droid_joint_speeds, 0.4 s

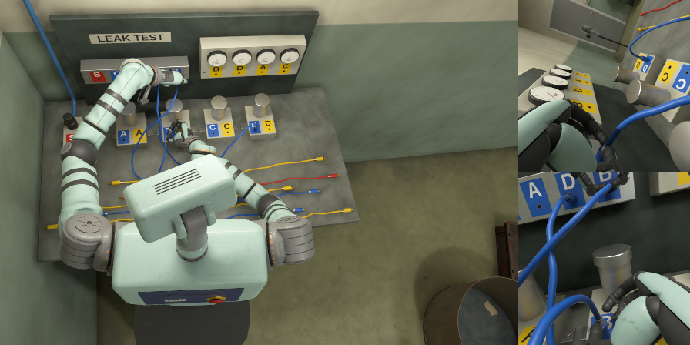R joints 33 8 -44 81 9 -42 111, 524 95 69, 21 81 -55, 97 -26 0, 11, tips 15 23 91, 14 56 92, 6 37 62. L joints 61 28 -35 66 96 -65 -44, 635 59 206, 45 -13 -88, -10 98 -19, 0, tips 16 -28 90, 16 -44 92, 6 -38 53. Torso joints 335. Base. Camera -204 -12 1340, 40 -15 -90, -6 -99 14

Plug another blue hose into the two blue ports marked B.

[-0.01, 0.00, 0.01, 0.06, 0.02, -0.06, 0.00, 0.87, 0.001, 0.003, -0.001, 0.000, 0.000, 0.000, 0.000, 0.000, 0.000, 0.00, 0.00, 0.00, 0.01, 0.00, 0.00, 0.00, 1.00, 0.000, 0.000, 0.000, 0.000, 0.000, 0.000, 0.000, 0.000, 0.000, 0.000, 0.000, 0.000, 0.000]
